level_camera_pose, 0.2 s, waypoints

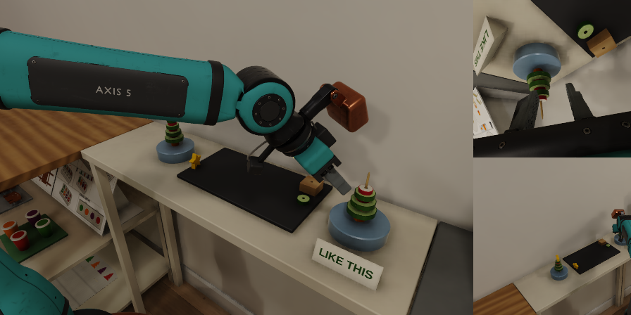R 171 315 469, 63 75 17, -27 0 96, 44. Camera 429, -1 49 87, 100 3 0
R543579367563575517473500596044

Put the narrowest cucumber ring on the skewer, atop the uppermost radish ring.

R535586378555581521463500593044
